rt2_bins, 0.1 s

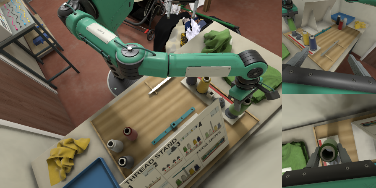R 865 -240 146, 32 -14 -94, -42 -91 -1, 46. L 471 41 253, 22 -88 -41, -98 -21 -7, 110. Camera 704 -587 769, -35 30 -89, 86 49 -17

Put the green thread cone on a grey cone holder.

0 128 128 119 128 128 128 171 128 128 128 128 128 128 0
